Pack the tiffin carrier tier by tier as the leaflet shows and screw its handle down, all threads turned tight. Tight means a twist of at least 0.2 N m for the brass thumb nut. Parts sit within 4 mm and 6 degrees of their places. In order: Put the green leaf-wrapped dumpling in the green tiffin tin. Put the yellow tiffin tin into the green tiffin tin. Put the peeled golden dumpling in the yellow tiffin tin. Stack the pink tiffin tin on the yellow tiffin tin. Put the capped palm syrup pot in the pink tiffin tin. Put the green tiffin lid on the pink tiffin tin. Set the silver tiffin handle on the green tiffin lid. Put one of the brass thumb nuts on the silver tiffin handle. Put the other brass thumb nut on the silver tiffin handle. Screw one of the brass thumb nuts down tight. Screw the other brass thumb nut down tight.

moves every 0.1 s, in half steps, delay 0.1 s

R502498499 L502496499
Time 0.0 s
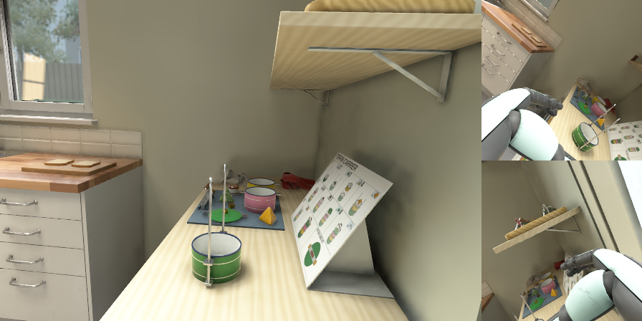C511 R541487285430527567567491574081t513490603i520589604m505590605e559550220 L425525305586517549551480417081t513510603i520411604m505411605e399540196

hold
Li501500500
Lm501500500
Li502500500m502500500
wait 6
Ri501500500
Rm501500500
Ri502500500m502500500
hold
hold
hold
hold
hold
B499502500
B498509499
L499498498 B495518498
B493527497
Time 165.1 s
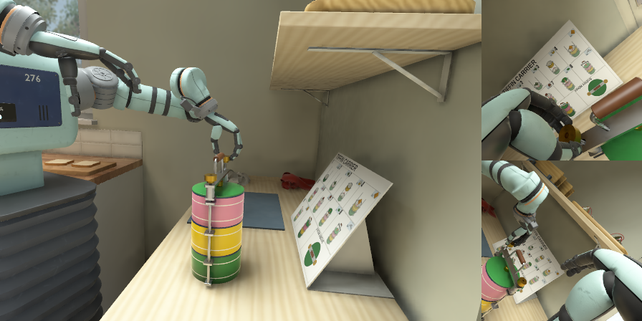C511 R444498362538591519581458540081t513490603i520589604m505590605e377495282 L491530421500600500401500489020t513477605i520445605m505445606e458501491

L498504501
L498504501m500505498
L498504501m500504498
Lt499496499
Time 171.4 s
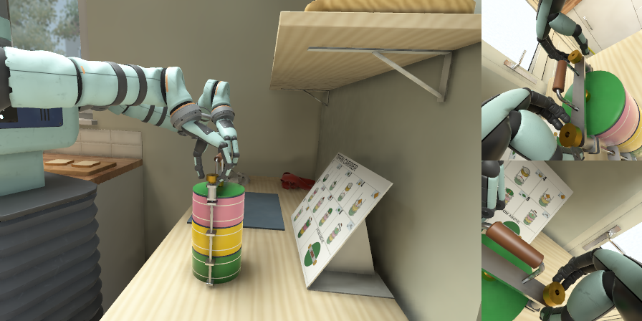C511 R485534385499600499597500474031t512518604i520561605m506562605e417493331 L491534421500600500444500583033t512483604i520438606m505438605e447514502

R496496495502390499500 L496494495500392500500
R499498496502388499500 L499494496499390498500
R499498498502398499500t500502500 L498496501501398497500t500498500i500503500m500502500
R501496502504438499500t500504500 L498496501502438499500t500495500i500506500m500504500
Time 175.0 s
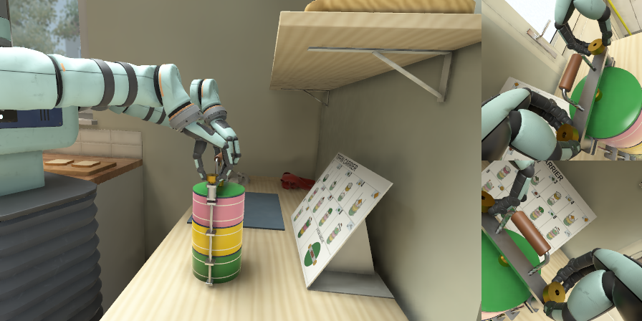C511 R485534385499600500599501490018t512525604i520556605m505555605e416493328 L490534421499600501432499573018t513476604i520446605m506444605e447512503

Rt500499500i500501500m500501500 L499496496t499500500i500499500m500499500
Rt500499500i500502500m500502500 Lt500501500i500498500m500498500
R497496497t501499500i500503500m500502500 Li500498500m500497500
Rt500499500i500503500m499503500 L497498499500498500500t500501499i500497500m500497500
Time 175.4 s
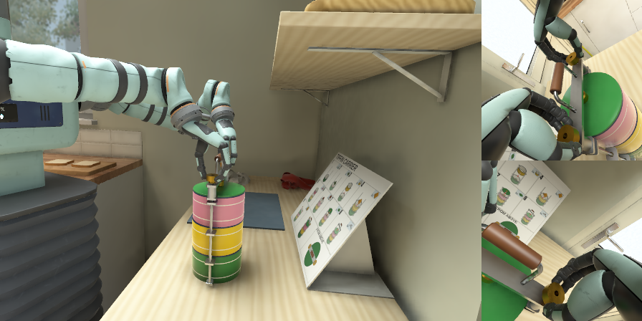C511 R486534385500600500593500463022t512522604i520557605m505556605e418490333 L490534421500600500454500589022t513478605i520445605m506443605e447513502

R497498499500490500500t500497500i500503500m499503500 L498498501500490500500t500503499i500494500m500495500
R497498499500454500500i500501500 L498498501502454499500t499504500m500497500e501496502
R497498499500414500500 L495496498502414499500
R494496496500396500500t501498500i500501500m501502500 L494494496500396500500e521482481
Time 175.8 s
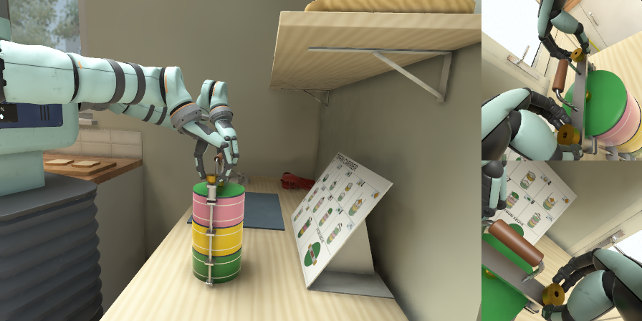C511 R486534386500600500598500478027t512520604i520561605m504559605e417492330 L491535422500600501441499580030t513481604i520440605m506438605e447513503

R493496494500392500500t501498500i500501500 L496494495500394500500
R497498497502392499500m501502500 L497496497500394500500
R500498500503400501500t500502500i500497500m500497500 L500496500501400497500t500496500i500503500m500503500
R501498502502438499500t500504500i500495500m500495500 L501496502501438497500t500494500i500505500m500505500
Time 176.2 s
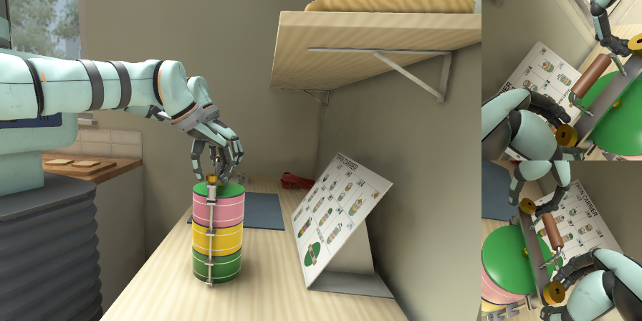C511 R485534385500600499584501555030t513518604i520561605m505561605e413498322 L490534421499600500401499513033t512483605i520439605m506438605e454507496

Lt500494500i500505500m500505500
Rt500504500i500501500m500496500 Lt500498500i500501500m500501500
R493496498500510500500t501507499i499496499m500497499 L493496498500508500500t501490498i499504499m500504499
R495496498500546500500t502519494i498490497m500492496 L494496496501546502500t502482494i499508497m499508497
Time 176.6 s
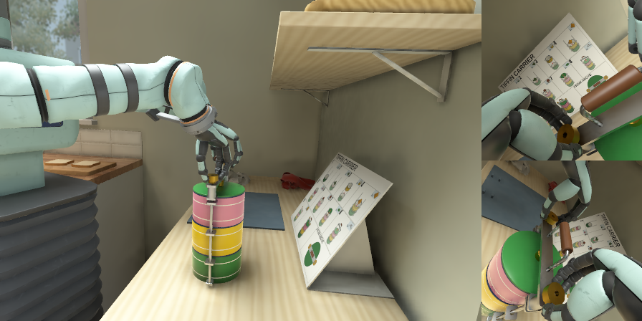C511 R486534385500600500566500575023t513522604i520558605m505557605e414500323 L491534421500600500401500486024t513479605i520443605m506442605e457503491

R495496498500584500500t503525490i498486496m499488494 L495496498501586502500t501489497i499505499m500505498
R496496500502604499500t503524490m499488495 L496496500499604498500t501490497i499506499m500506498e453544552
R496496500502608499500t504524490i498485495m500487495 L496496501499608498500t500490497m500507497
R498494501500608500500t504522491i498485496m500489496 L498496501497608499500t499488496i500505498m500508497
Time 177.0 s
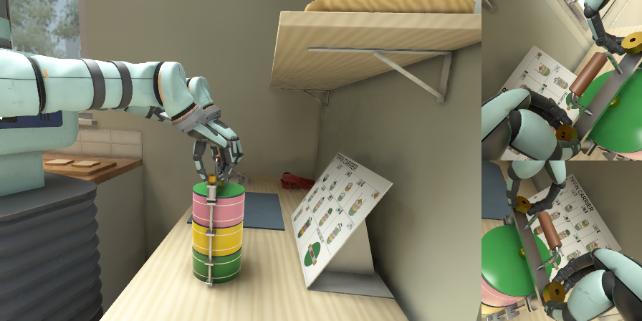C511 R486535385499600500595501531017t512526603i520557605m504554604e414495322 L490534421499600501408499540018t514475604i519445605m505443605e451509500

R497494499497602499500t503516494i499489497m500492497 L500496500497600499500t499491497i500504499m500506498e487522505
R497494499497562499500t501506498i500497499m499498499 L500494500497562499500t499497499i500501500m500502500
Rt500501500i500501500m500501500 Lt500501500i500499500m500499500
Rt500500499i499503500m500502500 Lt500501500i499498500m500498500
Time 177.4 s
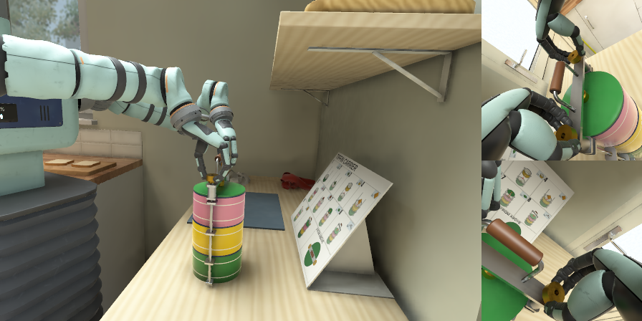C511 R486534386500600500594500465018t512525604i520556605m505553604e418489333 L490534421500600500453501588018t515475604i520446605m505443605e447514503

R496496495t501500500i499503500m500502500 L496496495t500502500i500497500m500497500
Rt500499500i500503500m500503500 Lt500502500i500497500m500497500
Rt500499500i500503500m500503500 Lt500502500i500496500m500497500
Ri500501500 Lt500502500m500499500
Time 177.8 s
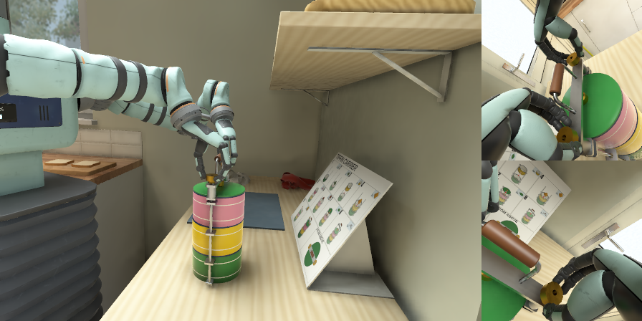C511 R485534385500600500593500464023t512522604i520560605m504556604e418489333 L490534421500600500454500589025t515479604i519443605m505440605e447514503

Rt500499499
R497496499499494498500 L497496499502492499500i500499500
R496496500500456500500 L495496498502454499500t499502500i500499500
R495498498501416502500 L495498498501416502500i501498500m500499500e508482499
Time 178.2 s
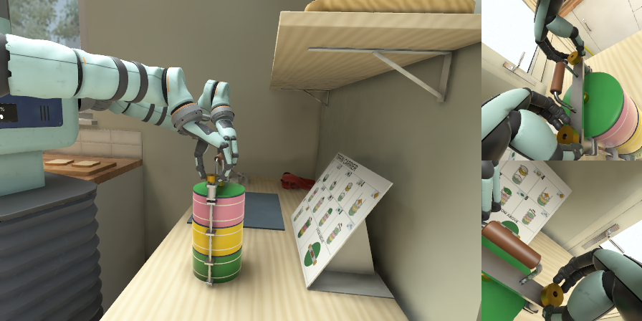C511 R486534385500600500594500466027t511520603i520561605m504558604e418489333 L491534421500600500452500588028t515480604i519440605m505439605e447513503

R494498496502398499500t500501500 L494496496500400500500t498502500
R496498495502394499500t501499501m500501500 L497494497500396500500
R499496496502394499500t501497501m500502501 L499496498500394500500
R500496500502402499500t501499501i500498500m501500501 L500496500501402497500t500498500i500502500m500503500e544472441
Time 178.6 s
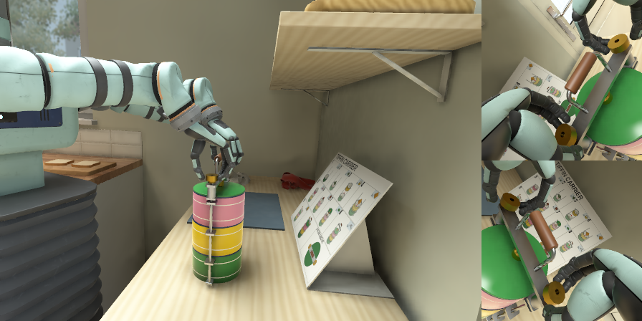C511 R485534385499600499594501535026t512521603i520561605m504558604e414495322 L490534421499600500406499535031t513482604i520438605m505438605e451508500

R499498503504440499500t501503501i500501500m501497501 L501496502501440497500t500496500i500504500m500505500
R495498504502480499500 L501496502
Rt500504500m500497500 Lt500497500i500504500m500504500
R494496502500508500500t501508498i500495500m500496499 L496496500500510500500t500501500i500499500m501500500
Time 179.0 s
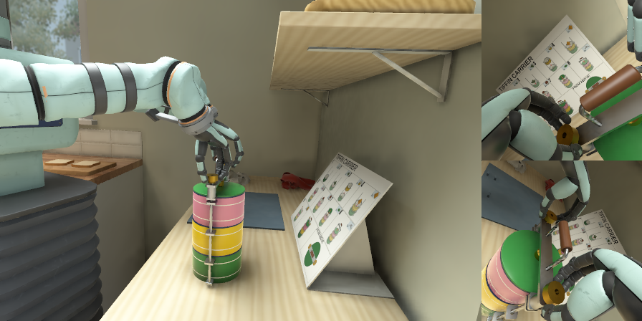C511 R486535385500600500568500574026t513521604i520561605m505557605e413499323 L491534421500600500401500489025t513479604i520441605m505442605e457504492

R495496498500546500500t502519494i499489498m500491496 L496496500500546500500t501487497i499505499m500506498
R497496497500586500500t503524491i499486497m499488495 L495498498501584502500t502479493i498509498m500510496
R496496500500604500500m499487494e509472514 L496496500500604500500t501482494i499508498m499509496
R497496499500608500500t502524490i499487496m499485494 L498496501499608498500t500483494i499507498m499510496
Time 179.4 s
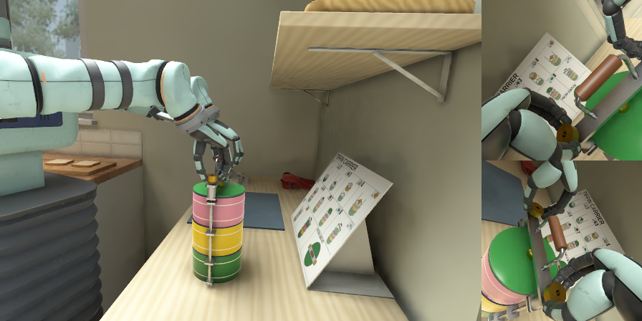C511 R485535385499600500588501547019t513525604i520557605m506557605e413495322 L491535421499600501403499522019t514475603i520445604m505443605e453507498

R499496498499608498500t502525490m500484494 L500496500497608499500t500482494i499508498m499511496e475526520
R499494498499600498500t501519493i499490498m500488496 L499496498497600499500t500485495m500510497
R499494496499562498500t500507498i499498500m499496499 L499496498497562499500t500495498i500502499m501503499
R497496497t500500499i499502500m499501500 Lt500501500i500499500m501499500
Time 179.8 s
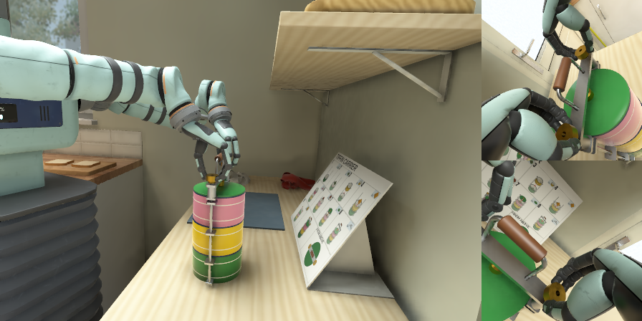C511 R485534386500600500595500470018t514525604i521556605m506556605e417489332 L491535422500600500448500585017t515474603i519445605m504444605e447512503

R496496495500504500500t500500499i499503500m499502500 Lt499501500i500498500m500498500
R495496498500500500500t501500500i500503500m500503500 Lt498502500i500498500m500497500
Rt500499500i500503500m500503500 Lt499502500i500497500m500497500
Rt500499500i500503500m500503500
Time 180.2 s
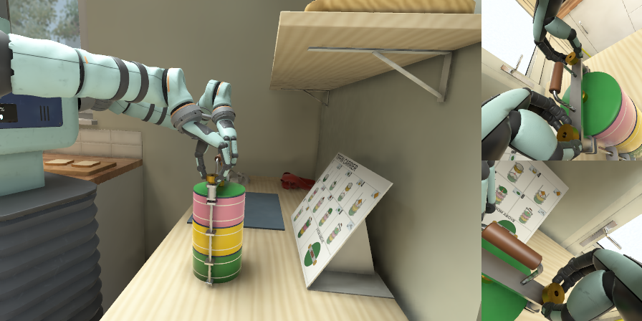C511 R485534385500600500592500461024t514522604i520559605m505558605e418488334 L491534421500600500456500590022t516477604i520443605m505442605e447513503

R497498499i500501500 Lt499501500
Rt500499500i500499500
R497496499500492500500 L497496499500492500500
R496496500500454500500 L497496497502454499500e501494502
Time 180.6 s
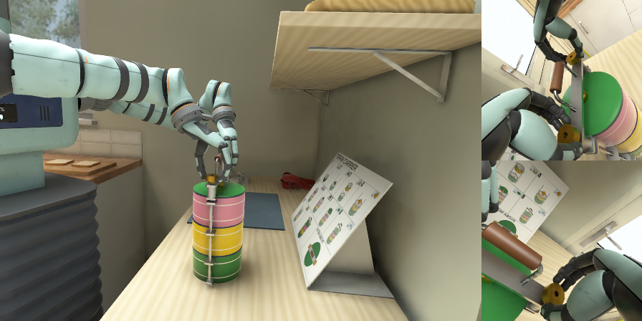C511 R486534386500600500592500461027t514521604i520561605m505561605e418488334 L491534421500600500456500590026t515479604i520441605m505440605e447513503

R495498498501414502500 L495496498502414499500t500499500
R496498495503396501500t500498500i500501500 L495496498500398500500t500501500
R496496495502392499500t499497500m500501500 L497496497500394500500t499502500i500499500m500499500e532480466
R499496496502392499500i500502500 L497496497500392500500t499503500i500498500
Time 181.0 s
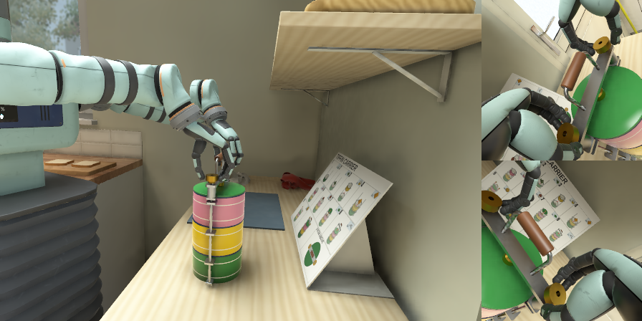C511 R485534386499600499599501514027t514520604i520559605m505561605e415493324 L491535422500600500416499554026t515479604i520441605m505440605e449509502

R499498498502400499500t499502501i500498501m500497500 L499496498499400498500t498499501i500500501m500502500
R499496503504438499500t499504501i500501501m500495500 L501494502501440497500t499497501i500503501m500505500
Ri500501500 L498496501502480499500
Rt500504499i500496499m500498499 L494496502t500499500m500502500
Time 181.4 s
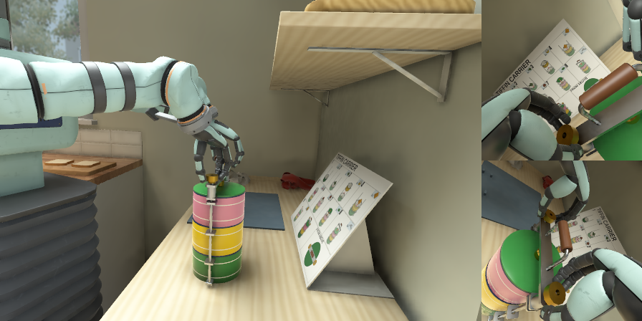C511 R486534385500600500569500573027t513520605i520560606m505559605e414499323 L491534421500600500400500491027t513480604i520440605m505441605e457503493

R496496500500510500500t501514496i499489498m500494498 L494496502500508500500t500492498i500503499m500502499
R495498498500546500500t500501500i500495500m501500500 L495496498500546500500t501486496i500505498m500505498
R497498497500586500500t501506499i500499500m500497499 L497498497501586502500t500490497i500504498m500503498e461540545
R496496500500604500500t503516495i499495498m500492497 L497498499500604500500t501490497i499505498m500504498
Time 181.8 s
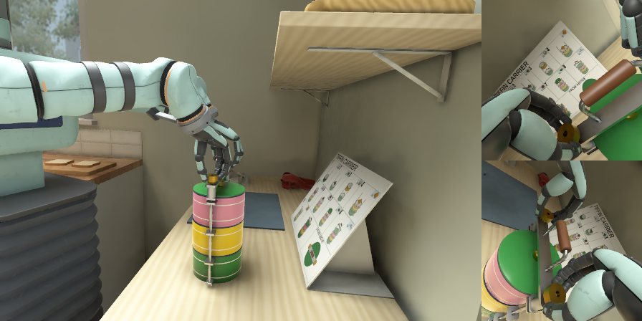C511 R485534386500600500578500562020t512524604i520556605m505556605e413497322 L491534421500600500400500504021t513476604i520443605m505443605e455505495

R496496501499606498500t504522492i499492497m499489496 L498496501499608498500t501488496i499506498m500506498
R498496501499608498500t503518494i499493498m500491497 L497496499499608498500t502482494i499509498m500508497e476522522
R497494499499602498500t502513496i499494499m500493498 L497496497497600499500t502485495i499508498
R497494499497562499500t501504499i500498500m500498499 L497494497497562499500t500495499i500502500m500502500
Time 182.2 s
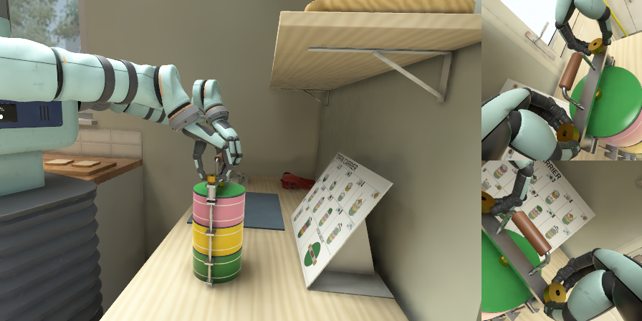C511 R485535386500600501599500487018t512525604i520556605m505555605e416489328 L491535422500600501434499575019t513475604i520443604m505444604e447511503

Rt500499500i500501500m500501500 Lt500501500i500499500m500499500
Rt501499500i500502500m500502500 Lt499502500i500498500m500498500
Rt501499500i500503500m500502500 L497496497t499502500i500497500m500497500
Rt501498500i500503500m500503500 Lm500497500
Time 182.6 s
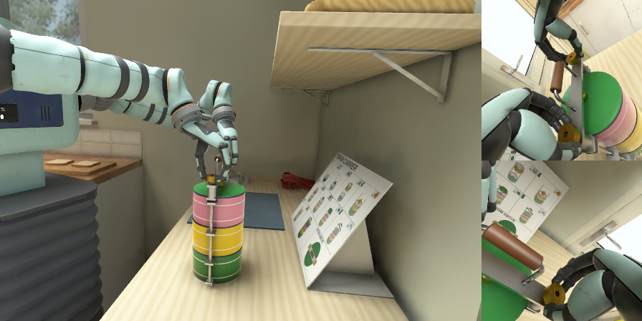C511 R485534386500600500592500461022t511523604i520558605m505557605e418487334 L491534421500600499456501590023t513478604i520443605m505443604e447512503

R498498501500492500500t500497500i500503500m500503500 L497498499502492499500i500499500m500498500
R498498501501454502500i500501500 L498498501502454499500e501494502
R497498499501414502500t500497500i500501500m500502500 L497498499500414500500
R496496495502396499500t501497500 L494496496500396500500t500502500
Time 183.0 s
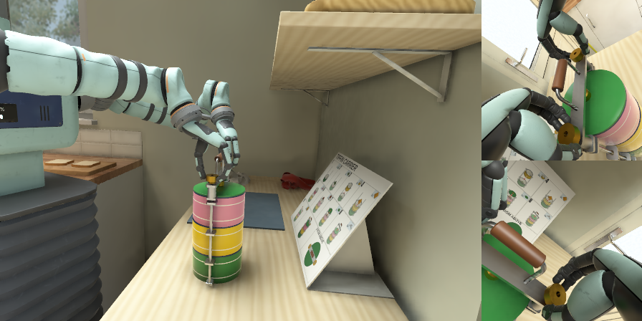C511 R486534386499600500597501475028t512520604i520561605m505560605e417488331 L491535422500600500443500582026t513479604i520441605m505440604e447511503

R493496494502392499500 L494494496500394500500t500503500i500499500m500499500e532480465
R496498495502392499500m500501500 L497494497500394500500
R499498498502400499500t501503500i500498500m500498500 L497496499502400499500t500498501i500501501m501501501
R500498500502438499500t500505500i500495500m500495500 L501496502501438497500t500496501i500503501m501503501
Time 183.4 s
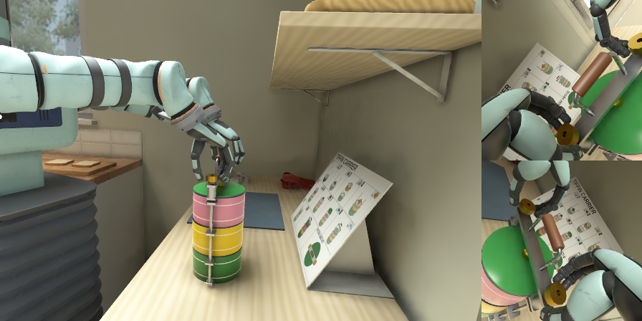C511 R485534385499600499585501552031t512518604i520561605m505561605e413495322 L491534421499600499401499517029t513481604i520440605m505440604e453506497

Li500504500
Rt500501500i500498500m500498500 Lt500499500i500501500m499500500
R494496500502508499500t501507498i499497499m500497499 L494496500502508499500t501492498i499503499m500502499
R495496498500546500500t502519494i499492498m500492497 L495498498503546501500t501485496i499506499m500505498
